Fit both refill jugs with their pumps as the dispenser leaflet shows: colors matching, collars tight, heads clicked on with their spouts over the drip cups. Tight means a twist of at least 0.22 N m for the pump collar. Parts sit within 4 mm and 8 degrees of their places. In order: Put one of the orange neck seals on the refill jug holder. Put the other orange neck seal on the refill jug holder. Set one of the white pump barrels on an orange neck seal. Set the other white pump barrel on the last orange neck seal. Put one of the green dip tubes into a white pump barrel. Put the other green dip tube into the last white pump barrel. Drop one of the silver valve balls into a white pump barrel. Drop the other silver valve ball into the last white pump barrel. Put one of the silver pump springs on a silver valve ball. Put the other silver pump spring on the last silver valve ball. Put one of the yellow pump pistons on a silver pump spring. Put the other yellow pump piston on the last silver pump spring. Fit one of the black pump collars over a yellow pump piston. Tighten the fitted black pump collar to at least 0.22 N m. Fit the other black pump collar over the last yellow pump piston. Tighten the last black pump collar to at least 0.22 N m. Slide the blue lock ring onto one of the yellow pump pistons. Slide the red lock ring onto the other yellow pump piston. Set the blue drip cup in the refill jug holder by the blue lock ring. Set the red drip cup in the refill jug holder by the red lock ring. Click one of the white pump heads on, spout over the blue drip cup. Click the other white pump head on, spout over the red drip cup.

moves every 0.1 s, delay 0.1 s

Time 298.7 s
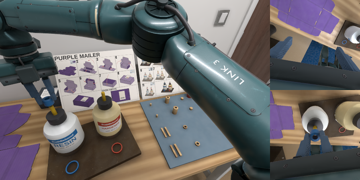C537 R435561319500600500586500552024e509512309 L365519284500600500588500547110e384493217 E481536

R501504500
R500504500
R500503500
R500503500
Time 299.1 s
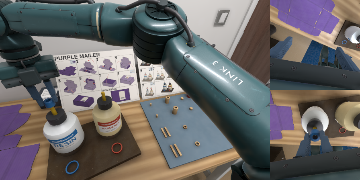C537 R435563319500600500586500552024e509512310 L365519284500600500588500547110e384493217 E481536

R500503500
R500504500
R500505500
R500505500
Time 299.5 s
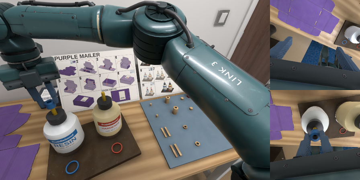C537 R435565319500600500586500552024e510513310 L365519284500600500588500547110e384493217 E481536

R500505500
R500505500
R500506500
R500506500
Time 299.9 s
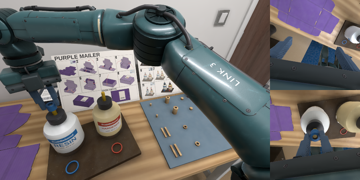C537 R435567319500600500586500552024e510514311 L365519284500600500588500547110e384493217 E481536

R500505500
R500505500
R500506500
R500506500
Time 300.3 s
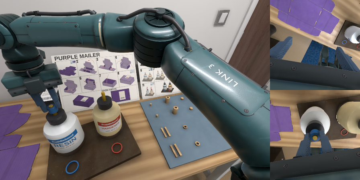C537 R435569319500600500586500552024e510515311 L365519284500600500588500547110e384493217 E481536

R500505500
R500505500
R500505501
hold
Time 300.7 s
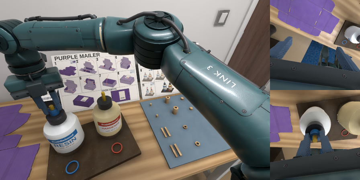C537 R435571319500600500586500552024e510516312 L365519284500600500588500547110e384493217 E481536

hold
R500501500500500500511
hold
hold
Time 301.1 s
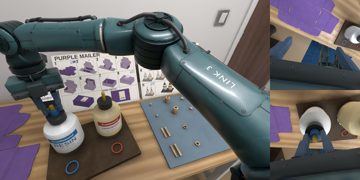C537 R435572319500600500586500552034e510517312 L365519284500600500588500547110e384493217 E481536

hold
hold
R500490500
R501477500e499487494
R511473501500501500500
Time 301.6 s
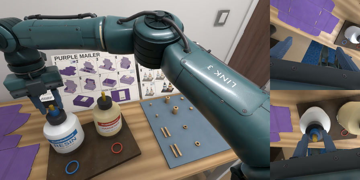C537 R435569319500600500586500552035e510516312 L365519284500600500588500547110e384493217 E481536

R526476502500502500500
R541483503500503500500
R550492504500504499500e549486517
R553498504500505499500e552489515
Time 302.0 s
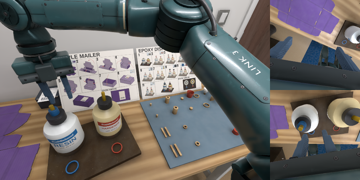C537 R448560320500600500587500549035e520509315 L365519284500600500588500547110e384493217 E481536

R553500504500505500500e553493512
R553503504499504500500e552497509
R553505504499504499500
R553508504500505499500
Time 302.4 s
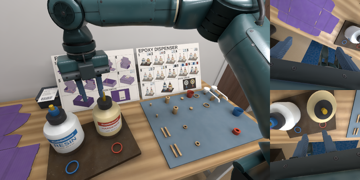C537 R471560322500600500590500543035e544505320 L365519284500600500588500547110e384493217 E481536

R553511504500505499503
R552514504499505499500e550508498
R551516504499505499500e549509494
R550517504500504499500
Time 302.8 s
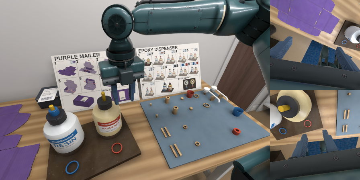C537 R497566324500600500594500535038e572509320 L365519284500600500588500547110e384493217 E481536

R550517504500504500500
R550518504500505500500
R550518503500505499500
R550518503500504499500e543518478
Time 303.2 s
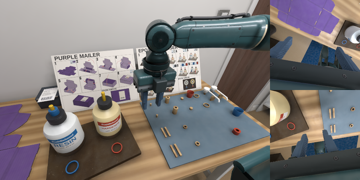C537 R519574325500600500596500528038e593517314 L365519284500600500588500547110e384493217 E481536

R549517504500504499500
R549517504500504500500
R550518504500505500500
R550518504500505499500
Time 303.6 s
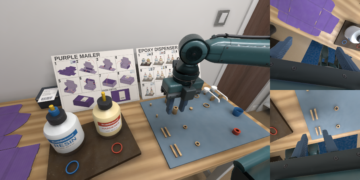C537 R538581327500600500597500523038e607525305 L365519284500600500588500547110e384493217 E481536

R549517504500504499500
R549517504500504499500
R550518504500505500500
R550518504500505500500
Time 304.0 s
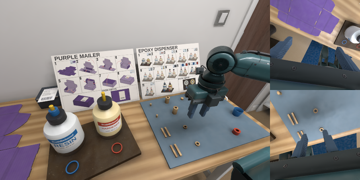C537 R563590329500600500599500515038e623540285 L365519284500600500588500547110e384493217 E481536

R550517504500504499500
R549517504500504499500e510520466
R549518504500505499500e507519470
R549518504500505500500
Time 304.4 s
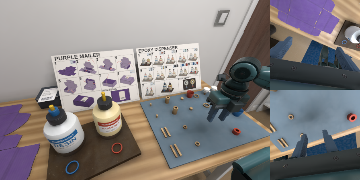C537 R584598330500600500600500509038e628549270 L365519284500600500588500547110e384493217 E481536

R549519504500504500500
R546518504501503499500
R541516504
R534513503e500506491
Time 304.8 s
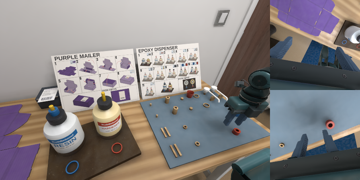C537 R603605331501600500600499504038e629552262 L365519284500600500588500547110e384493217 E481536

R526511503500500500500
R516507502
hold
hold
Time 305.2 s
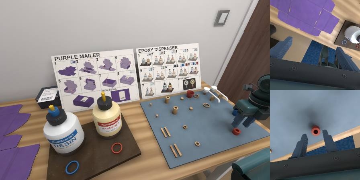C537 R612609332500600500600500504038e629553259 L365519284500600500588500547110e384493217 E481536

hold
R500509499
R501518497
R501519497
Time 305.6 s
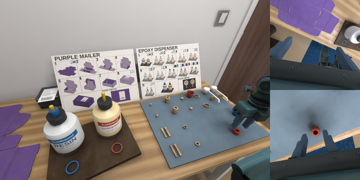C537 R612611332501600500600499504038e629553259 L365519284500600500588500547110e384493217 E481536

R500515499501500500500
R499510500
R500505500
hold
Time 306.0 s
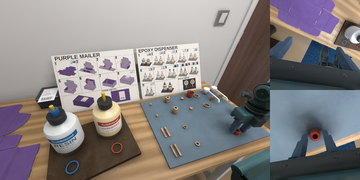C537 R612617331501600501600499504038e629553259 L365519284500600500588500547110e384493217 E481536

hold
R500500500500500500481
hold
hold
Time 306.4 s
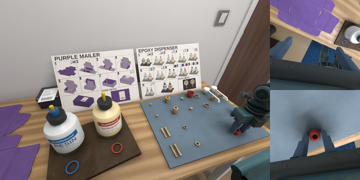C537 R613617331501600501600499504025e629553259 L365519284500600500588500547110e384493217 E481536

hold
hold
R500500500500500500493
R500500500500500500504
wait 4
R496489500e500502499
R490478500500499500500e500502500
R476475501500498500500e499500508
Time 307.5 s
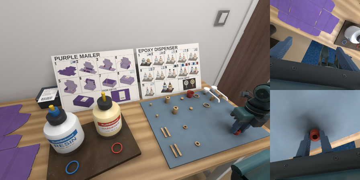C537 R612616331501600501600499504024e629553258 L365519284500600500588500547110e384493217 E481536

R463477501499497500500
R457478501499496500500
R454479501500495500500
R453480501500495500500
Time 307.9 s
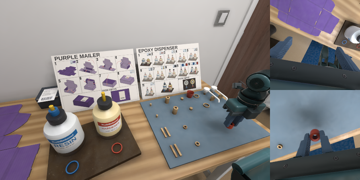C537 R595604332501600500600499510024e629550266 L365519284500600500588500547110e384493217 E481536

R453480501499496500500
R452480501499496501500
R452480501500495501500
R453480501500495500500
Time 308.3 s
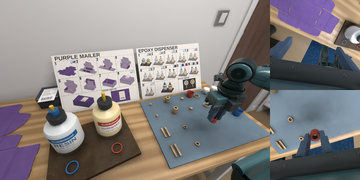C537 R577596332501600500599499515024e626545277 L365519284500600500588500547110e384493217 E481536

R453480502500496500500
R452481502500496501500e478473536
R452481501500495501500e475473535
R453479501500495500500e471473534
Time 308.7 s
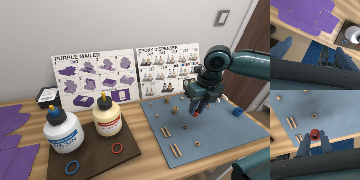C537 R553586333501600501597499523024e616531296 L365519284500600500588500547110e384493217 E481536

R453481501499495500500e467474533
R453480502500496501500e465475529
R452480502500496501500e464477526
R453480501500495501500e461477523
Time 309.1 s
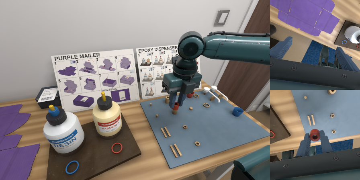C537 R535579334501600500596499529024e604523307 L365519284500600500588500547110e384493217 E481536

R453480501500495500500
R452480502500496500500
R452481502500496501500
R453482501500495501500
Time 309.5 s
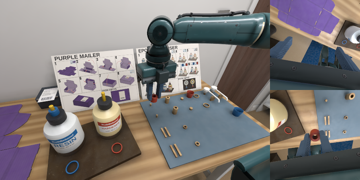C537 R514570334502600500593499535024e586514316 L365519284500600500588500547110e384493217 E481536

R453482501500495500500
R451483501500496500500e453487506
R451486502500496501500e453488503
R455491502
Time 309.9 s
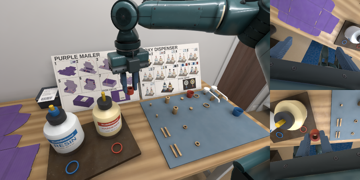C537 R490561335501600500591499542024e561507321 L365519284500600500588500547110e384493217 E481536

R460495501
R467499501
R475501501
R487501501500499500500
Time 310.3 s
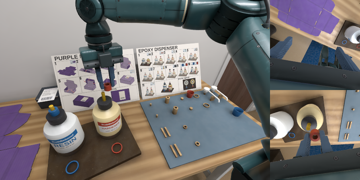C537 R475559335501600499590499544024e548507321 L365519284500600500588500547110e384493217 E481536

hold
hold
hold
hold
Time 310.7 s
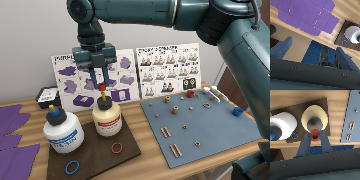C537 R472560336501600499590499544024e545507321 L365519284500600500588500547110e384493217 E481536

R500501500500500501500
R499504500501500501500
R499505501
R500506501
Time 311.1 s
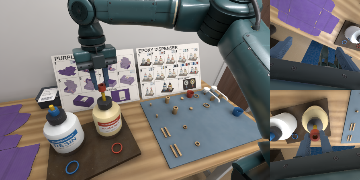C537 R472561336500600500590500545024e545508321 L365519284500600500588500547110e384493217 E481536

R500505500
R500504500
R500503500
R500503500
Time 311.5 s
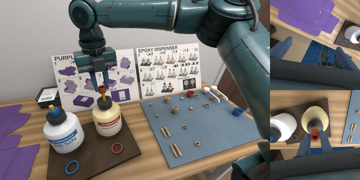C537 R472563336500600500590500545024e545509322 L365519284500600500588500547110e384493217 E481536

R500503500
R500503500
R500504500
R500505500
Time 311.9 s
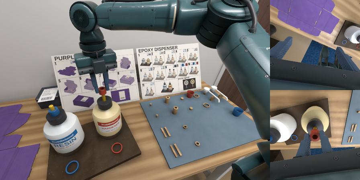C537 R472564336500600500590500544024e545509322 L365519284500600500588500547110e384493217 E481536

R500505500
R500505500
R500505500
R500506500
